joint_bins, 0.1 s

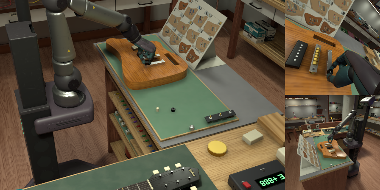R joints -12 -2 4 122 -37 35 62, 452 60 942, 0 0 -100, 94 -33 0, 5, tips 16 33 124, 16 61 126, 6 45 63, -10 42 56, -22 42 51. Torso joints 558. Base. Camera -184 -1321 1831, 33 74 -58, 92 -39 2

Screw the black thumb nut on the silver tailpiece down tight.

123 139 132 117 126 157 166 0 128 128 128 128 128 128 128 128 128 128 128 128 128 128 128 128 128 128 128
